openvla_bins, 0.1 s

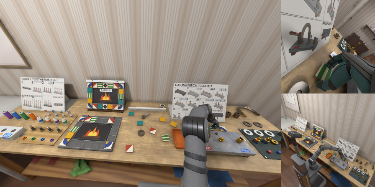R 516 252 706, 2 83 56, 100 1 -4, 43, tips 12 11 105, 18 66 106, 4 66 106. Base. Camera 615, 0 -83 -55

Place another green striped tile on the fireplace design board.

128 128 128 128 128 128 78 128 134 127 128 125 128 128 127 127 128 128 128
